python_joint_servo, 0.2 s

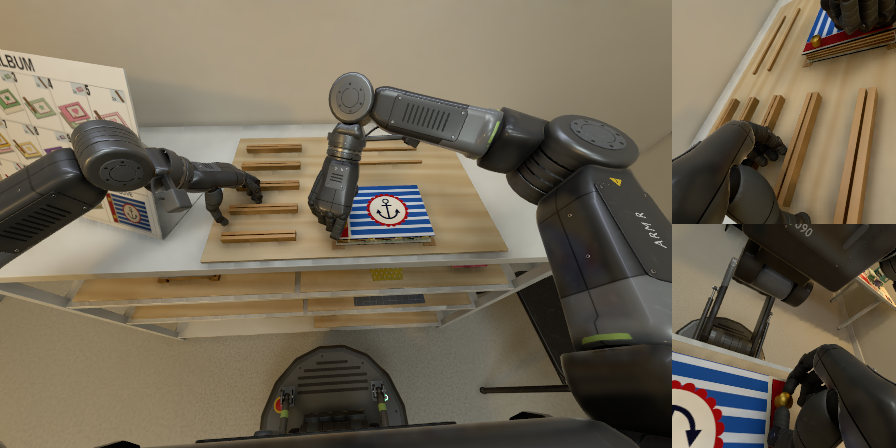R joints 98 22 -87 89 127 -94 -89, 396 -30 894, 1 -1 -100, -93 36 -1, 5, tips 17 32 105, 18 61 107, 6 44 67, -10 40 60, -21 40 54. L joints 75 62 -61 120 78 -66 11, 460 187 883, 0 0 -100, -70 71 -1, 69, tips 16 -5 124, 21 -89 125, 5 -89 125, -13 -89 122, -27 -92 108. Torso joints 198. Base. Head -3 47. Camera 140 -3 1271, 57 -4 -82, -5 -100 1
right.servo_j([1.713, 0.375, -1.511, 1.552, 2.210, -1.636, -1.555])
right.gripper.move(0.005)
right.move_thumb(0.017, 0.032, 0.105)
right.move_index(0.018, 0.061, 0.107)
right.move_middle(0.006, 0.044, 0.067)
right.move_ring(-0.010, 0.040, 0.060)
right.move_little(-0.021, 0.040, 0.054)
left.servo_j([1.311, 1.077, -1.064, 2.100, 1.367, -1.151, 0.184])
left.gripper.move(0.069)
left.move_thumb(0.016, -0.005, 0.124)
left.move_index(0.021, -0.089, 0.125)
left.move_middle(0.005, -0.089, 0.125)
left.move_ring(-0.013, -0.089, 0.122)
left.move_little(-0.027, -0.092, 0.108)
torso.move(0.198)
base.move(0.000, 0.000, 0.000)
head.move(-0.054, 0.821)

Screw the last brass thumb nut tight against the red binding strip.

right.servo_j([1.726, 0.519, -1.526, 1.697, 2.183, -1.364, -1.204])
right.gripper.move(0.000)
right.move_thumb(0.018, 0.036, 0.105)
right.move_index(0.019, 0.054, 0.105)
right.move_middle(0.006, 0.044, 0.065)
right.move_ring(-0.010, 0.041, 0.058)
right.move_little(-0.021, 0.040, 0.053)
left.servo_j([1.304, 1.081, -1.068, 2.101, 1.362, -1.145, 0.182])
left.move_thumb(0.016, -0.006, 0.124)
left.move_index(0.021, -0.088, 0.125)
left.move_little(-0.027, -0.092, 0.109)
torso.move(0.197)
